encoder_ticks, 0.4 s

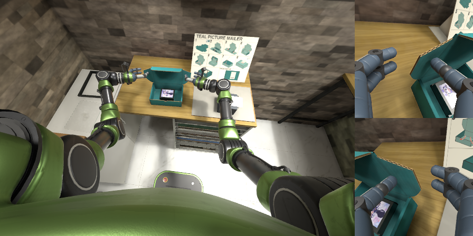R joints -5 23 73 78 -70 34, 741 2 165, 76 52 -38, 47 -85 -22, 50, tips 0 -34 145, 12 33 147, -12 34 147. L joints 27 30 62 81 -97 25, 731 313 165, 79 -47 -38, -42 -88 22, 50, tips 0 34 145, 12 -33 146, -12 -33 147. Torso joints 729. Base. Camera 97 9 815, 45 6 -89, 13 -99 0
1991,2304,2884,2939,1254,2439,50,0,-34,145,12,33,147,-12,34,147,2360,2389,2749,2973,940,2334,50,0,34,145,12,-33,146,-12,-33,147,729,0,0,2048

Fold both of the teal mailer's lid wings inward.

1952,2334,2842,2939,1282,2443,50,0,-34,146,12,33,147,-12,33,147,2318,2383,2763,2974,971,2358,50,0,34,146,12,-33,147,-12,-33,146,729,0,0,2048
